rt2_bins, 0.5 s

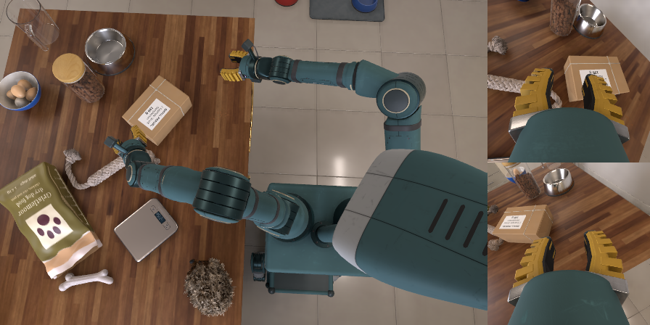R 533 342 174, 30 83 -46, 93 -37 -6, 45. L 267 641 179, 68 48 -55, 65 -75 14, 45. Camera -26 271 1149, 23 1 -97, 5 -100 0

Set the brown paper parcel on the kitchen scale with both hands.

0 138 215 102 116 147 128 126 137 164 101 128 152 159 128
